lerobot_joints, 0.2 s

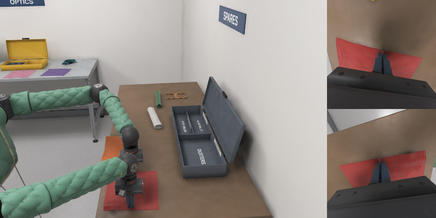R joints 102 51 -108 98 96 -80 -45, 818 -316 814, 0 0 -100, -100 -1 0, 2. L joints 93 17 -95 87 92 -85 -20, 816 -94 814, 0 0 -100, 100 1 0, 2. Torso joints 495. Base. Camera 928 -1254 1686, 4 91 -42, 100 -5 -2
{"right_j1.pos": 102.2, "right_j2.pos": 50.6, "right_j3.pos": -108.4, "right_j4.pos": 97.6, "right_j5.pos": 96.1, "right_j6.pos": -79.8, "right_j7.pos": -45.4, "right_grip.pos": 2, "left_j1.pos": 92.7, "left_j2.pos": 16.7, "left_j3.pos": -95.3, "left_j4.pos": 86.8, "left_j5.pos": 92.1, "left_j6.pos": -85.3, "left_j7.pos": -19.6, "left_grip.pos": 2, "t1.pos": 495.4, "forward.pos": 0.0, "left.pos": 0.0, "turn_left.pos": 0.0}

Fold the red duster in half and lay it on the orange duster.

{"right_j1.pos": 102.6, "right_j2.pos": 50.7, "right_j3.pos": -108.0, "right_j4.pos": 97.9, "right_j5.pos": 96.4, "right_j6.pos": -80.4, "right_j7.pos": -45.3, "right_grip.pos": 0, "left_j1.pos": 93.1, "left_j2.pos": 16.9, "left_j3.pos": -94.9, "left_j4.pos": 87.0, "left_j5.pos": 92.4, "left_j6.pos": -85.8, "left_j7.pos": -19.5, "left_grip.pos": 0, "t1.pos": 495.3, "forward.pos": 0.0, "left.pos": 0.0, "turn_left.pos": 0.0}
